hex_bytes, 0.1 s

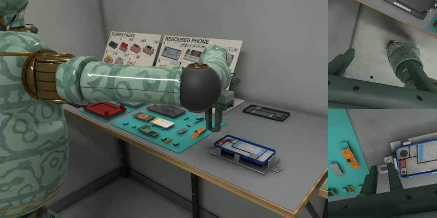R 126 402 806, -3 100 -1, 71 1 -70, 21. L -599 251 1197, 0 100 0, 82 0 -57, 110. Base. Camera 463, -3 38 92, 100 7 0

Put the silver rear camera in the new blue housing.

8288A781B7F97F67FED61800800800800800800000800800800
